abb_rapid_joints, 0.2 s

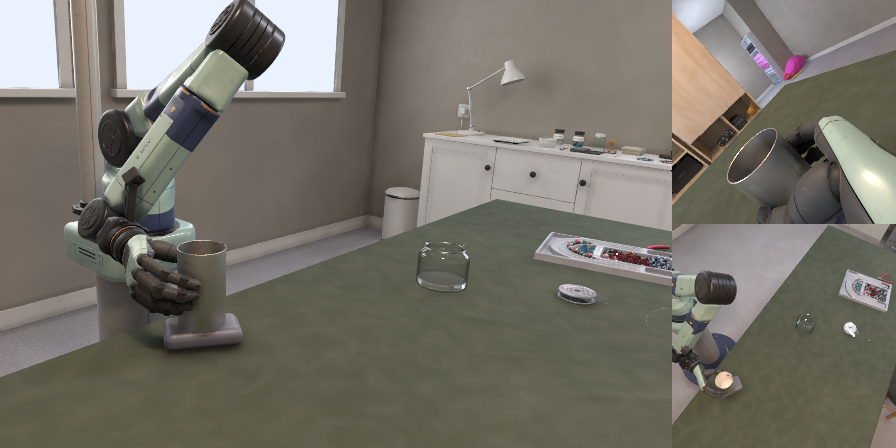R joints 0 59 -42 134 -20 -96 113, 460 -183 100, 85 48 -22, 50 -87 3, 60, tips 17 9 125, 21 84 126, 4 84 125, -13 84 122, -27 79 109. Camera 1080 -667 398, -60 76 -26, 77 63 6
MoveAbsJ [0.1,58.6,-42.5,133.6,-19.9,-96.1,112.9], vmax, fine, tool0;
g_MoveTo 60.0;
Set_thumb [17.1,8.9,124.6];
Set_index [20.7,83.9,125.6];
Set_middle [4.5,84.0,125.5];
Set_ring [-13.4,83.8,121.9];
Set_little [-27.3,79.1,109.1];

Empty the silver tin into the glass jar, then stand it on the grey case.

MoveAbsJ [0.4,59.1,-42.1,133.4,-19.6,-96.4,112.8], vmax, fine, tool0;
g_MoveTo 45.5;
Set_thumb [17.5,35.8,120.5];
Set_index [21.1,68.6,124.2];
Set_middle [5.0,76.2,124.3];
Set_ring [-13.3,80.4,121.8];
Set_little [-27.3,79.4,109.1];
